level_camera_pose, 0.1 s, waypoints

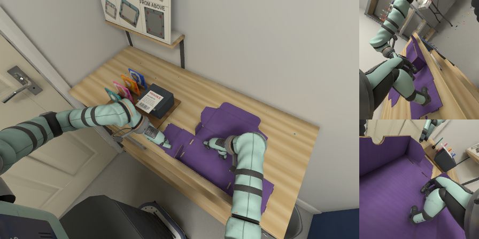R 99 646 250, -1 100 -3, -77 1 63, 26, tips 13 12 90, 13 65 90, 5 37 60. L -102 598 268, 13 99 9, -89 7 45, 29, tips 13 -11 91, 13 -68 91, 5 -36 62. Base. Camera 646, -5 84 54, 100 6 0
R525661312499600497423501563026t500500500i500500500m500500500 L475650317513599509411507545029t500500500i500500500m500500500 B500500500

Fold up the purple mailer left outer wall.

R525664312498600497423500564026i500502501 L476652331521596519408513536028
